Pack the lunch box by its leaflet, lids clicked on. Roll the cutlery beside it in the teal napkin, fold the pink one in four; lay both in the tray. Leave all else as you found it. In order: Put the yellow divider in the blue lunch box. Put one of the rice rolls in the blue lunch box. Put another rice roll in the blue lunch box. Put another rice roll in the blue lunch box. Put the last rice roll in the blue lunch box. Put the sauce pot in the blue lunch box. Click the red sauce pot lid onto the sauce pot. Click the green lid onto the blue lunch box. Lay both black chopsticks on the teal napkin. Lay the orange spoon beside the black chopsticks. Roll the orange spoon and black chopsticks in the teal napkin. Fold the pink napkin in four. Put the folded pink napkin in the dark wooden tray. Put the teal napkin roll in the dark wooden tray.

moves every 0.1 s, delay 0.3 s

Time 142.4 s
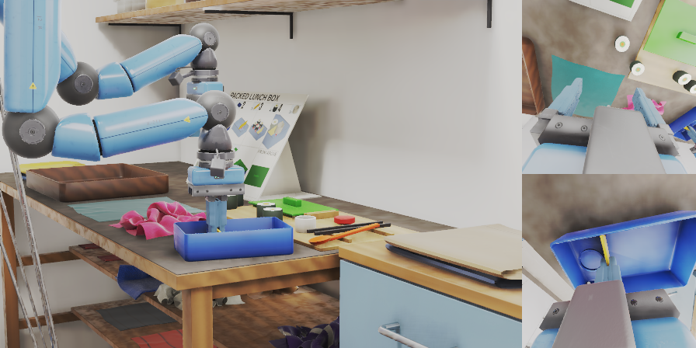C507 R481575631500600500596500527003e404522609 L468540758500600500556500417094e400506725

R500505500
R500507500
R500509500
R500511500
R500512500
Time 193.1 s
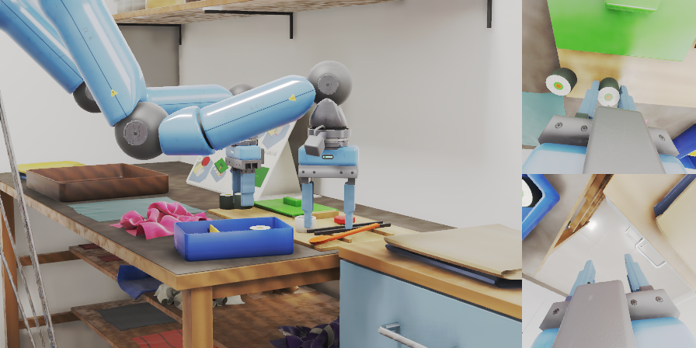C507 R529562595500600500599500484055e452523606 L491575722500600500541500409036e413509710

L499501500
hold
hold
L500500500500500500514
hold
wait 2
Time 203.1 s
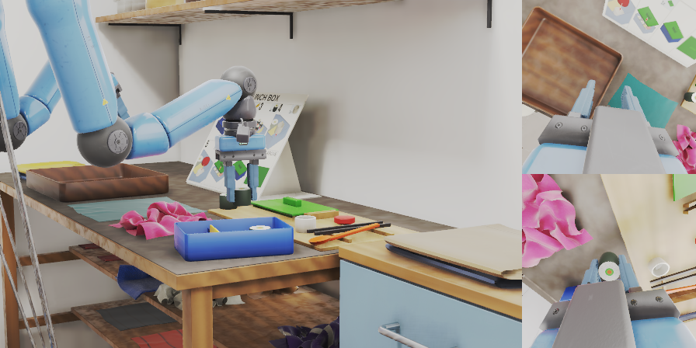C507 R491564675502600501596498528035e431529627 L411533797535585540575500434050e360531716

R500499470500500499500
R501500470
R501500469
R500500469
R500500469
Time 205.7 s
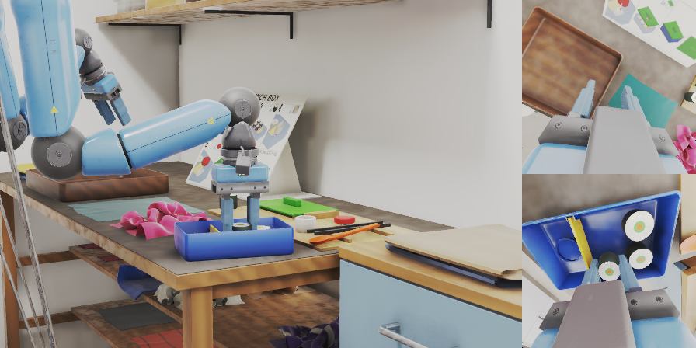C507 R492574628500600500596500527035e415532612 L411533797535585540575500434050e360531716

hold
R500500500
hold
hold
R500500500500500500510
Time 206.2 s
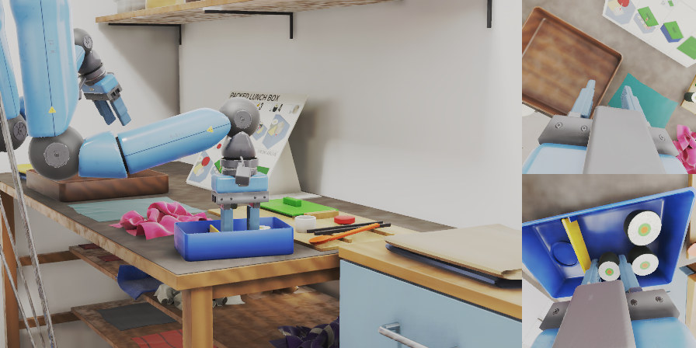C507 R491578628500600500596500527035e414532612 L411533797535585540575500434050e360531716

R500500500500500500508
hold
hold
hold
hold
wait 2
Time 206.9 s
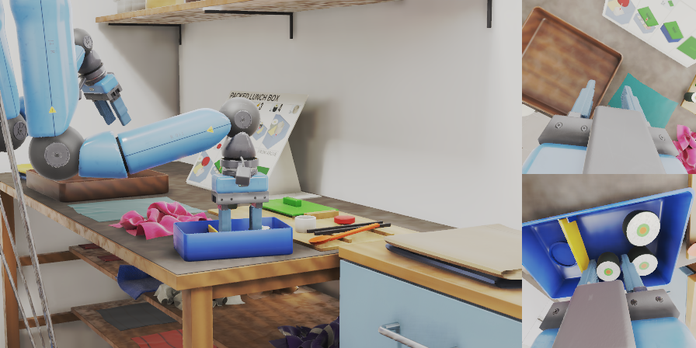C507 R492578628500600500596500527043e414532612 L411533797535585540575500434050e360531716

R500494499
R500487499
R501481500500500499500
R500478502
R499479510500500499500
R498482520
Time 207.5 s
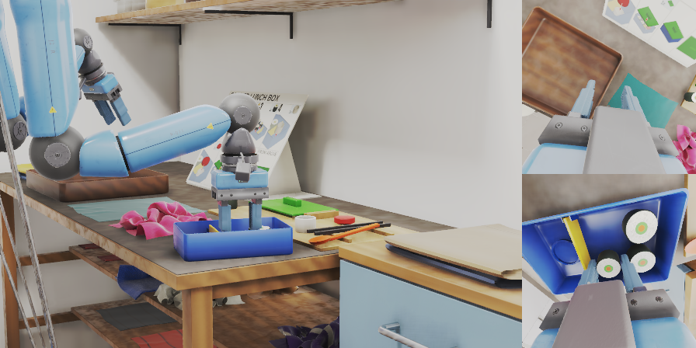C507 R491575627500600500596500527043e415532612 L411533797535585540575500434050e360531716

R497490533
R497497543500500500503
R496500547
R495500547501500501504
R496500547
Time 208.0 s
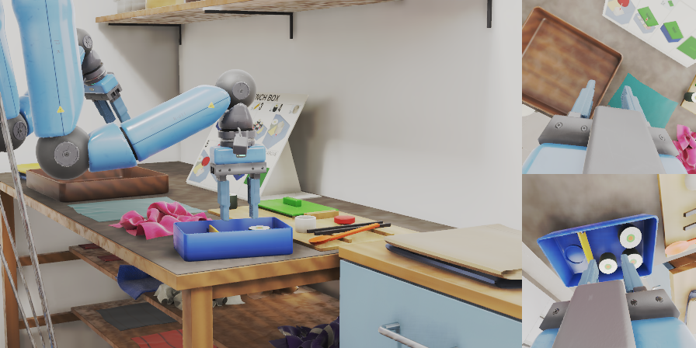C507 R491566636502600500596498527043e418532613 L411532796535585540575500434050e360531716

R496500547
R496500547500500500500
R496500547
R496500547
R495499547501500500503
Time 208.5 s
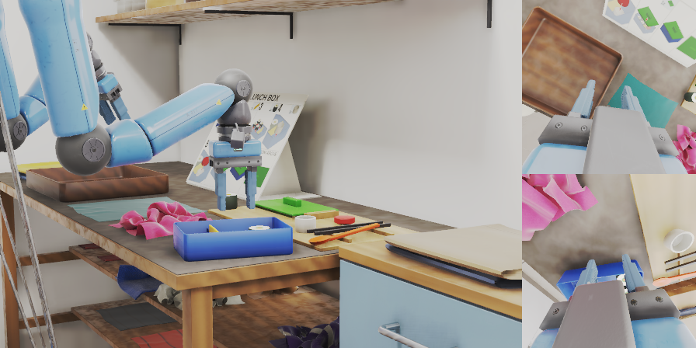C507 R489566662501600500596499527047e425531620 L411532796535585540575500434050e360531716

R496499547
R496500546501500501505
R496500546
R496499547500500500500
R495499547
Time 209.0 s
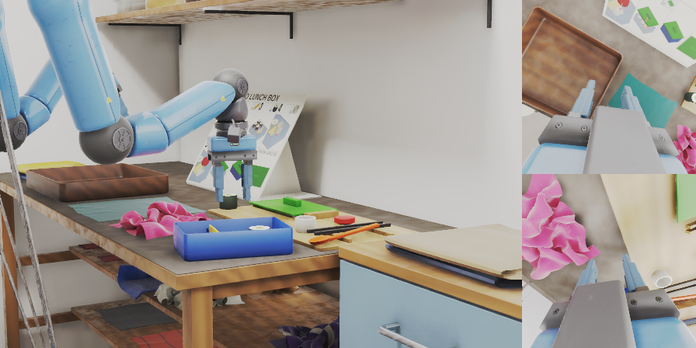C507 R487566689501600500596499527047e432527633 L411533797535585540575500434050e360531716

R495499547
R496499546
R496499546501500500503
R496500546
R496501545
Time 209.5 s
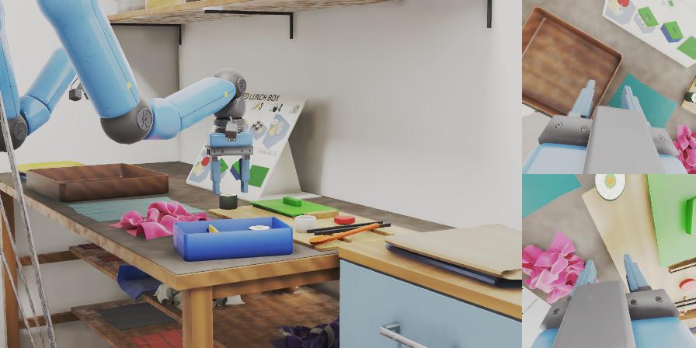C507 R484566715501600499596500527052e439519650 L411533797535585540575500434050e360531716

R497507534
R498515521501500500497
R499520509
R500520502
R501516499500500500496
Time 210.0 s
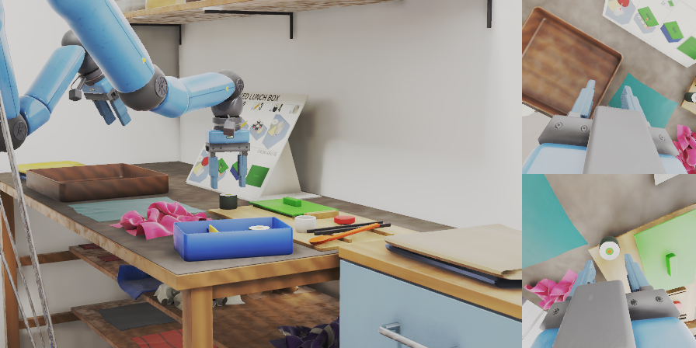C507 R482567738500600500596500527055e443505669 L411533797535585540575500434050e360531716

R501511499
R500506500500500500497
hold
hold
hold
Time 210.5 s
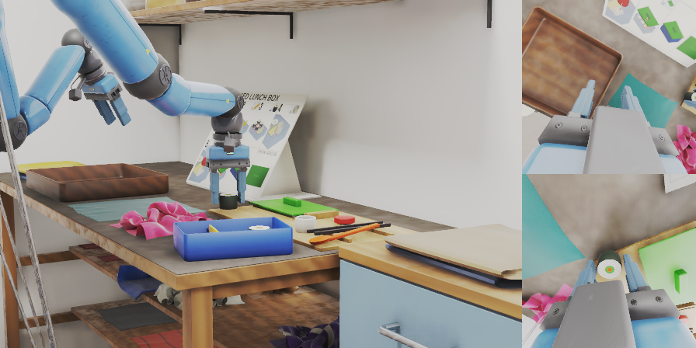C507 R482577741500600500596500527051e445501672 L411532796535585540575500434050e360531716

R500499499500500500497
hold
R500500500500500500497
hold
R500500500500500500497
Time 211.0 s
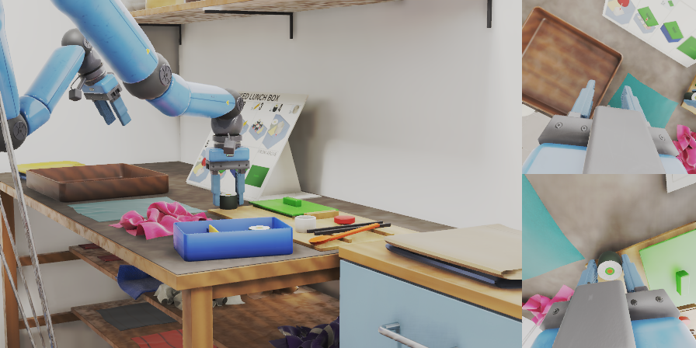C507 R482577741500600500596500527045e445500672 L411533797535585540575500434050e360531716

hold
hold
R500499500500500500497
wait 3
R500498500
R500496500
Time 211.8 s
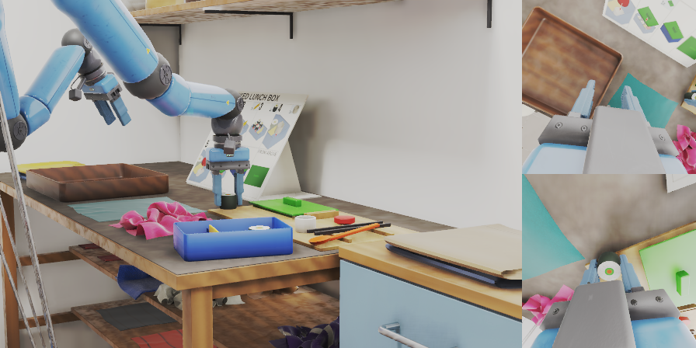C507 R482577741500600500596500527039e445500672 L411533797535585540575500434050e360531716

R500493499500500500497
R499491499500500500496
R500488500500500500509
R500485500
R500482500
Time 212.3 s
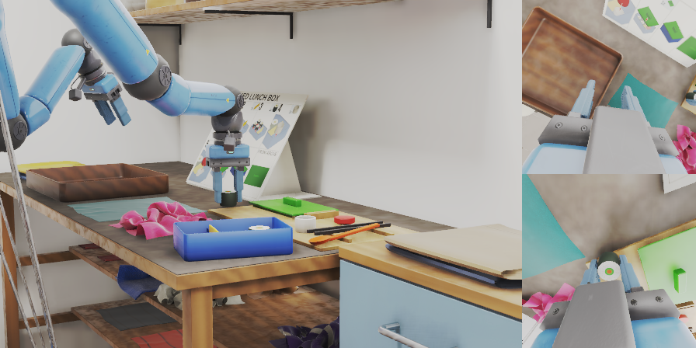C507 R482575741500600500596500527038e445501672 L411533797535585540575500434050e360531716

R500481498500500500497
R500484490
R501490481
R502495474500500500509
R502498471
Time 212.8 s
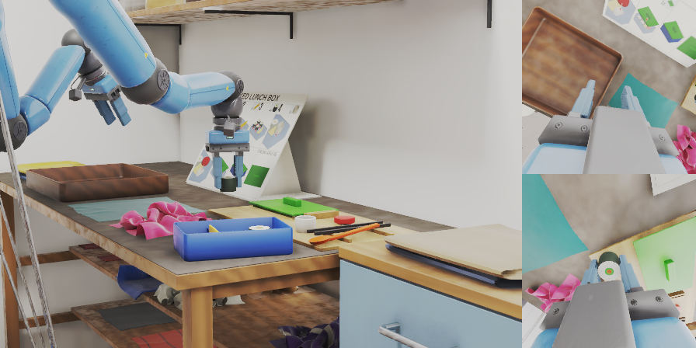C507 R482566740500600500596500527037e444503670 L411533797535585540575500434050e360531716

R501500470500500500509
R501500470500500500509
R501500470
R502500470
R502500470500500499500
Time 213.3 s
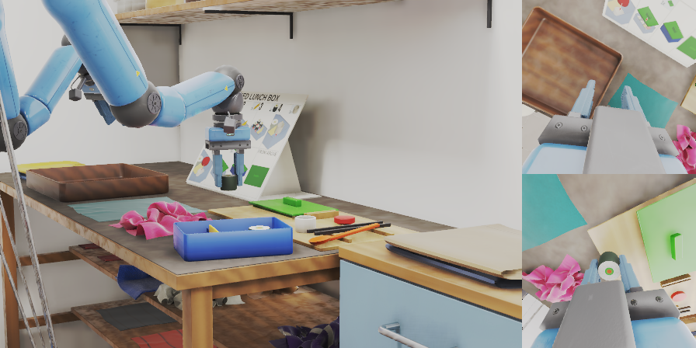C507 R483564725500600501596499527037e441513659 L411533796535585540575500434050e360531716

R502500470
R502500470
R502500470
R502500470
R502500470
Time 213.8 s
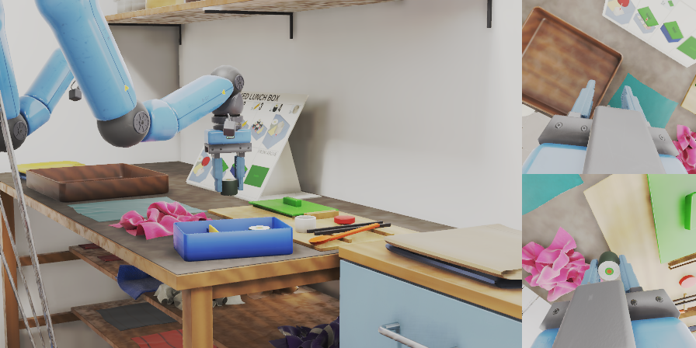C507 R484564709501600501596498527036e437522646 L411533797535585540575500434050e360531716

R501500470500500499500
R501500470
R502500470
R502500470
R502500470
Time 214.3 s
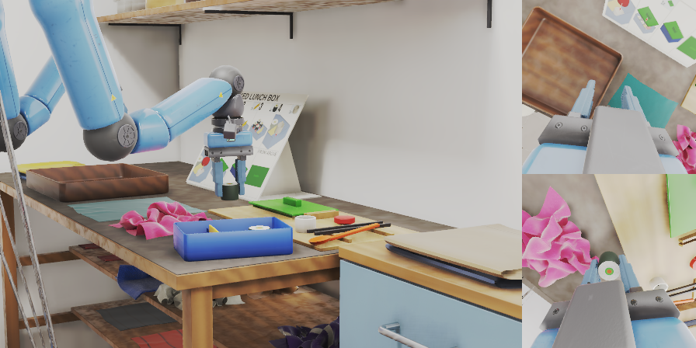C507 R485564692502600501596497527036e433527635 L411533797535585540575500434050e360531716

R502500470
R502500470
R501499470500500499500
R501499470
R502500470
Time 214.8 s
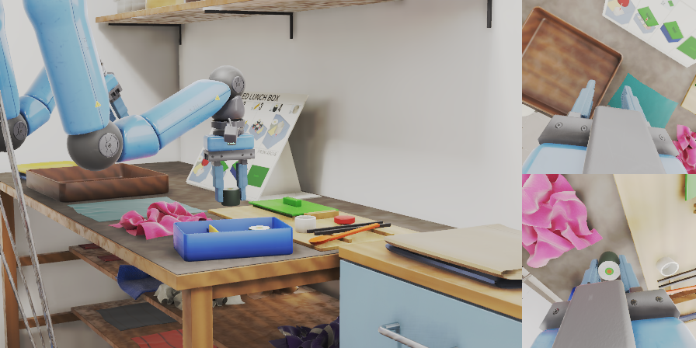C507 R486564673502600501596498527036e426530623 L411533797535585540575500434050e360531716

R502500470
R502500470
R502500470
R502500470500500499500
R501500470
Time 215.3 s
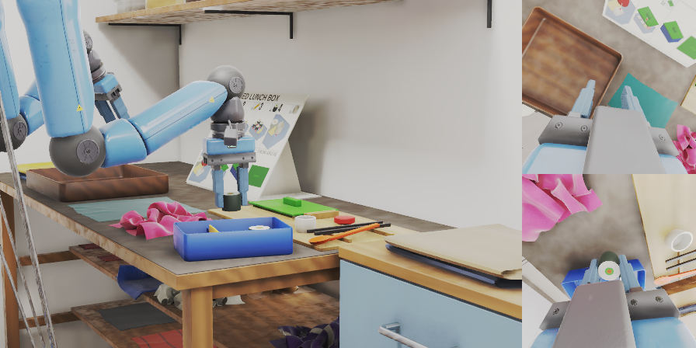C507 R487564657503600502596497527036e420532616 L411533797535585540575500434050e360531716

R501501472
R501506480499500501500
R500510490498500503500
R500510496
R500507499499500502500
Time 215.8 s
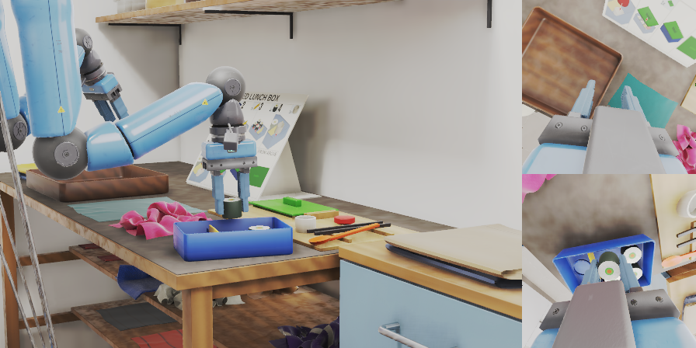C507 R487565642504600502596496527036e416532613 L411532796535585540575500434050e360531716

hold
hold
hold
R500502500
R500505500
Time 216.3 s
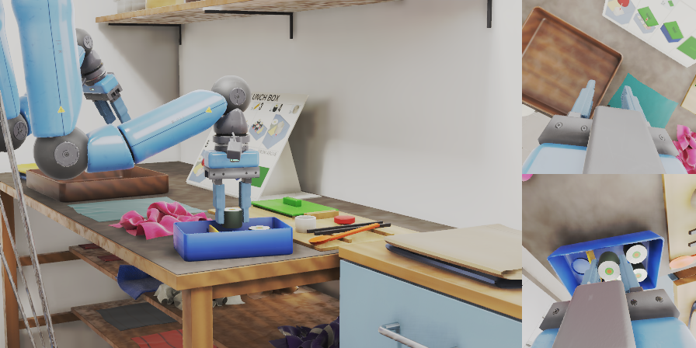C507 R487569641500600500596500527036e416532613 L411533797535585540575500434050e360531716

R499508500
R499509500
R500510499
R500510499
R500510500
R500509500
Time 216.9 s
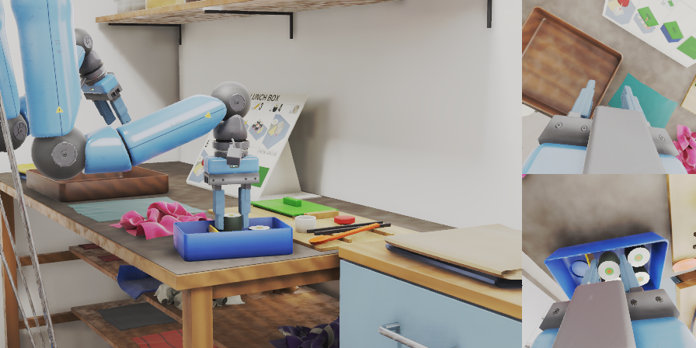C507 R487572641500600500596500527036e415532612 L411533797535585540575500434050e360531716

R500507500
R500505500
hold
hold
hold
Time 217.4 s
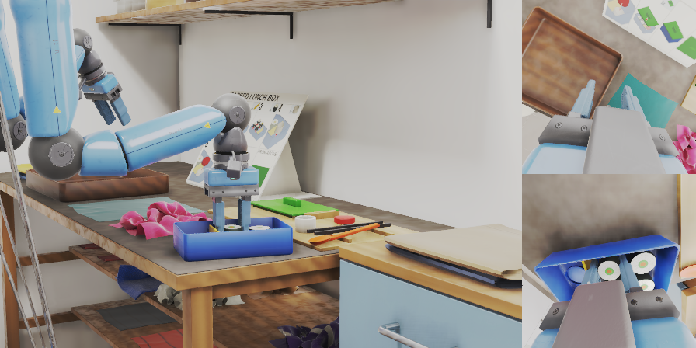C507 R487578640500600500596500527036e414532612 L411533797535585540575500434050e360531716

R500500500500500500510
R500500500500500500506
hold
hold
hold
hold
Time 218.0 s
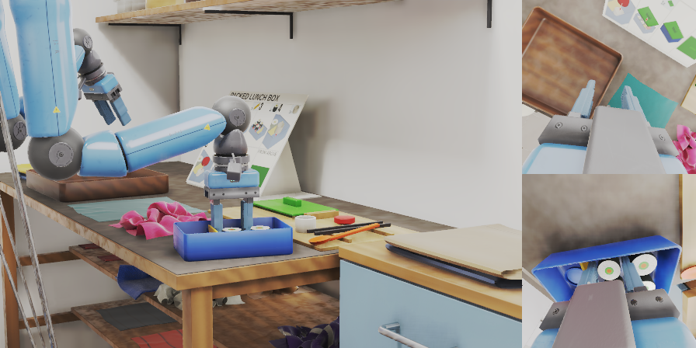C507 R487578641500600500596500527046e414532612 L411533797535585540575500434050e360531716

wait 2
R500494500
R500487500
R500482500500500499500
R500479500
R503479502501503499500
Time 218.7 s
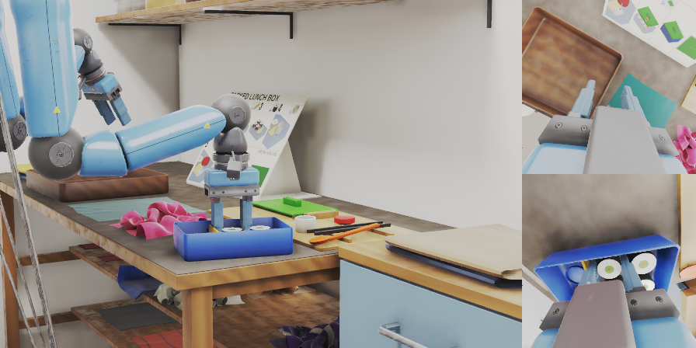C507 R487576641500600500596500527042e414532612 L411533797535585540575500434050e360531716

R506483505501506499503
R509490507500511500500
R511496509500515500500
R513499510500517500500
R514499511500518500500
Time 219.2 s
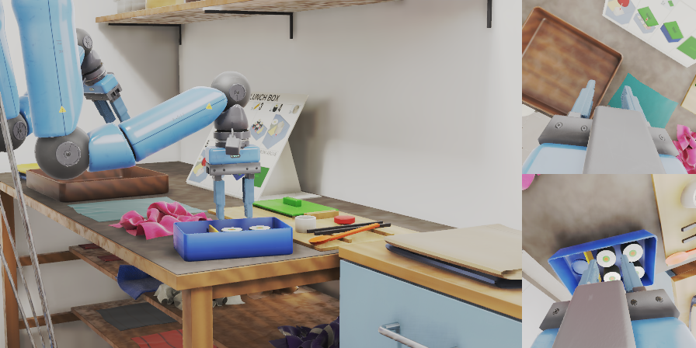C507 R489566642502600501598498521042e417532613 L410532796535585540575500434050e360531716

R513500511500518501500
R513500511500517500500
R514499511500517500500
R513499511500517500503
R513500511501517500500
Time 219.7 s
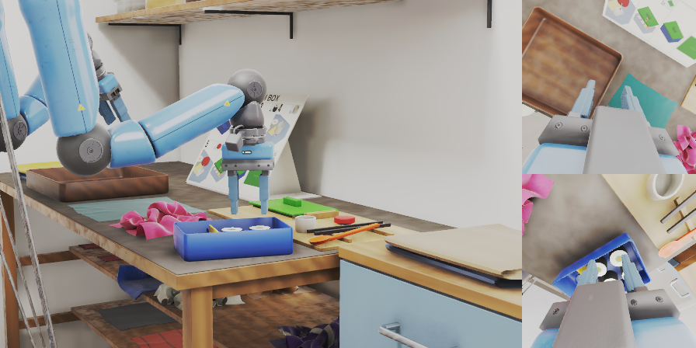C507 R497566648501600500599499485045e426531618 L411533797535585540575500434050e360531716

R513500511501517500504
R513499510500517500500
R514499511500517500505
R514500511500517500500
R513500511500517500500
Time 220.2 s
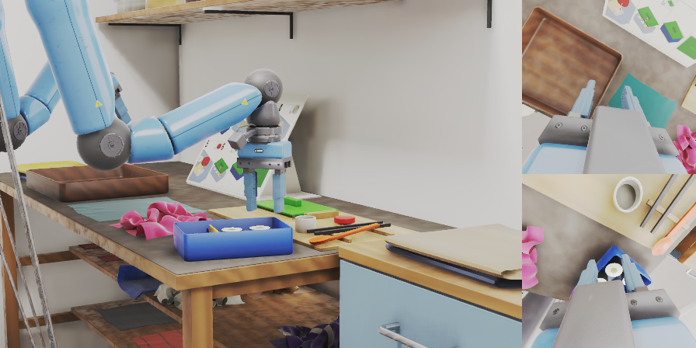C507 R504566654501600500590499456049e433529621 L411533797535585540575500434050e360531716

R513499511500517500500
R513499510500517500500
R513500510501517500500
R513500511501517500503
R513500511500517500500
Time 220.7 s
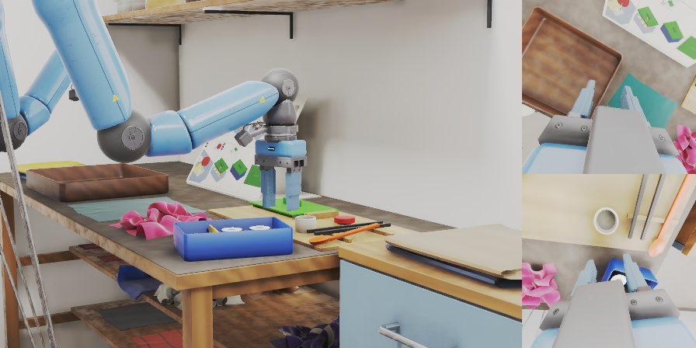C507 R511566660500600499570499429051e441526625 L411533797535585540575500434050e360531716

R513499511500517500504
R514499511500517500500
R513500511500517500500
R510500508500513500500
R507499505501509500500
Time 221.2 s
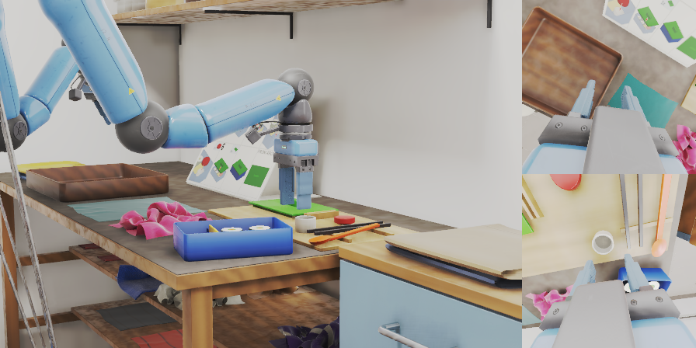C507 R519566666500600500543500410055e448523630 L411533797535585540575500434050e360531716

R503499503
R501499501500501499500
hold
R499500500500500500500
hold
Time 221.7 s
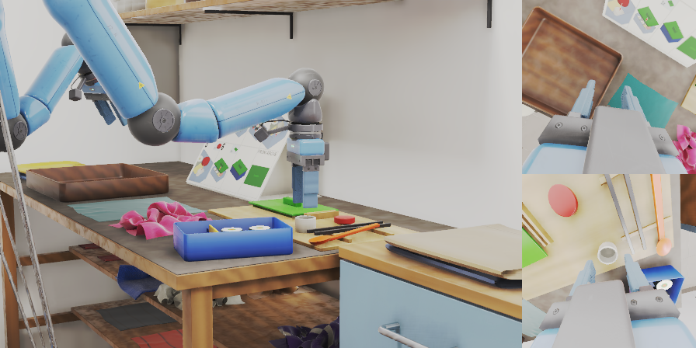C507 R523566669500600500526500404055e453520633 L411533797535585540575500434050e360531716

R500504500
R500509500500500500497
R500513501
R500515502
R500515501
R500513500
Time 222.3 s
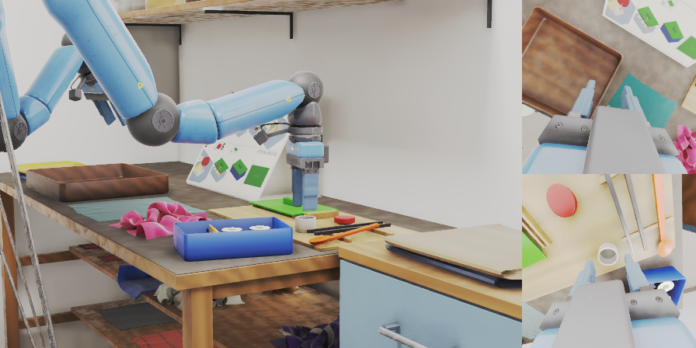C507 R523568669500600500526500403055e453520633 L411533797535585540575500434050e360531716

R500510500
R500506500
R500503500500500500497
hold
hold
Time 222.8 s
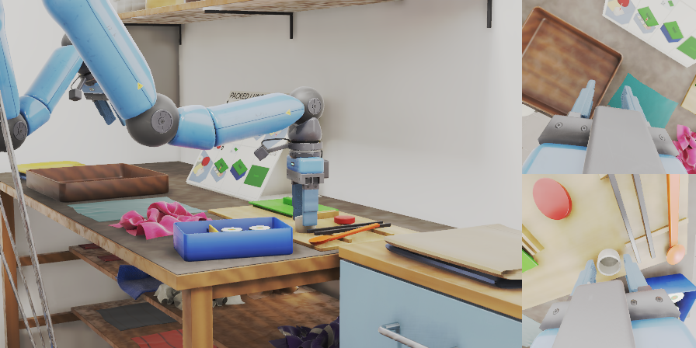C507 R523575670500600500526500403052e452520633 L411533797535585540575500434050e360531716

hold
hold
hold
R500500500500500500497
hold
R500499500500500500497
